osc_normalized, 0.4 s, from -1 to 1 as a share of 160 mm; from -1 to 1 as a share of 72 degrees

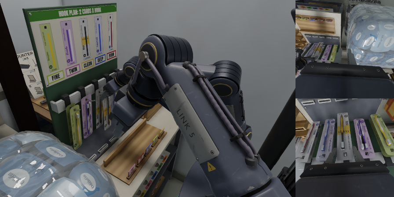R 611 -16 277, 64 0 -77, 0 100 0, 49. L 327 250 415, 40 0 -92, 0 100 0, 17. Base. Camera 124 518 721, 39 -75 -54, -86 -50 8

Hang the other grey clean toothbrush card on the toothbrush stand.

[0.124, 0.007, -0.040, 0.011, -0.028, -0.001, 0.21, 0.000, 0.000, 0.000, 0.000, 0.000, 0.000, 0.69, 0.000, 0.000, 0.000]
